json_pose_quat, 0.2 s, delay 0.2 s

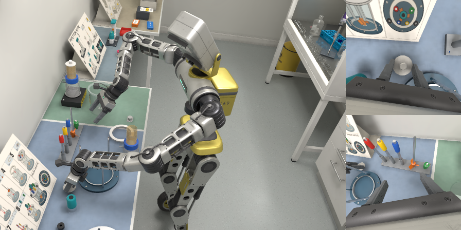R 491 -138 975, 61 9 -78, 15 -99 0, 86. L 622 157 828, 34 -16 -93, -44 -90 0, 47. Base. Camera 554 1146 2048, -27 -73 -63, -96 25 12
{"right": {"position": [0.491, -0.138, 0.975], "rotation": [0.024, -0.942, -0.069, -0.327], "gripper": 0.086}, "left": {"position": [0.622, 0.157, 0.828], "rotation": [0.043, 0.957, -0.220, 0.186], "gripper": 0.047}, "base": [0.000, 0.000, 0.000]}

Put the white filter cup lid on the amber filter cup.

{"left": {"position": [0.622, 0.157, 0.829], "gripper": 0.013}}
